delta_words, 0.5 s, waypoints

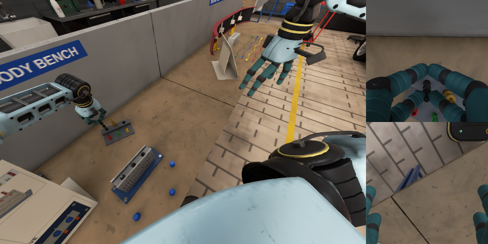R 259 240 345, 0 100 0, -90 0 -45, 112, tips 19 -66 131, 19 66 131, -19 66 131, -19 -66 131. L -423 455 377, -29 94 19, 55 0 84, 0, tips 19 8 130, 19 -6 130, -19 -10 131, -19 9 131. Base. Camera 568, 0 79 61, 100 0 0

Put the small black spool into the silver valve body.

R right 0 tipaway 0 L right 29 up 98 near 28 tipaway 0 open 1t500498499i500503498m500505497r500495498 B500500500
